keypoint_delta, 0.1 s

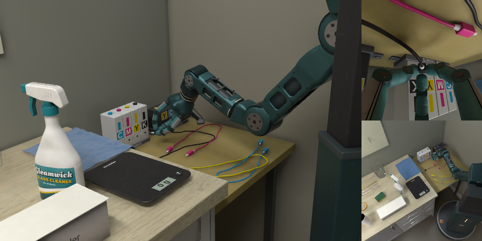R -97 550 1358, -70 71 -5, -37 -42 -83, 7, tips 0 -14 152, 13 7 152, -6 4 149. Base. Camera 607, -1 36 93, 100 3 0

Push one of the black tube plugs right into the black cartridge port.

R532498521504497532502504548t500505498i494496497m499500500
